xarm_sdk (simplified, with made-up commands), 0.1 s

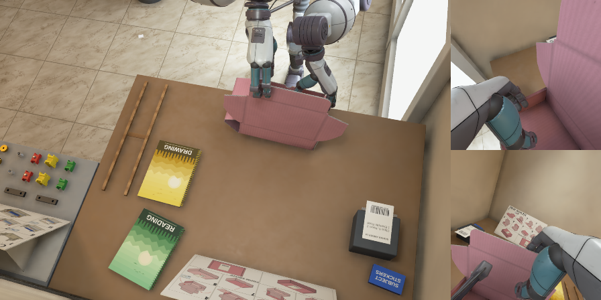R 773 125 1107, 20 15 -97, 98 5 21, 60, tips 21 18 153, 30 98 155, 5 98 155. L 698 237 909, 31 -35 -88, -9 -93 34, 61, tips 21 -18 153, 30 -99 154, 6 -100 155. Base. Camera 1433 286 2087, -39 -20 -90, -28 96 -8
right.set_servo_cartesian([773.4, 125.1, 1106.7, 167.8, -7.9, 94.5])
right.set_gripper_position(430)
right.move_thumb(21.3, 17.6, 153.0)
right.move_index(29.9, 98.0, 154.7)
right.move_middle(5.4, 98.2, 154.7)
left.set_servo_cartesian([697.7, 236.7, 909.0, 158.6, -18.7, 1.8])
left.set_gripper_position(436)
left.move_thumb(21.4, -18.0, 153.0)
left.move_index(29.8, -98.5, 154.2)
left.move_middle(5.9, -100.3, 155.1)
base.move(0.0, 0.0, 0.0)

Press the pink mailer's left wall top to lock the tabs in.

right.set_servo_cartesian([761.5, 120.5, 1134.5, 168.3, -9.1, 92.7])
right.set_gripper_position(431)
right.move_thumb(21.4, 17.3, 153.1)
right.move_index(29.9, 97.8, 154.7)
right.move_middle(5.5, 98.8, 154.7)
left.set_servo_cartesian([697.8, 235.1, 895.1, 154.9, -18.4, 3.2])
left.set_gripper_position(519)
left.move_thumb(21.3, -17.9, 152.8)
left.move_index(29.3, -98.1, 154.3)
left.move_middle(-1.8, -124.2, 156.8)
base.move(0.1, 0.0, 0.0)
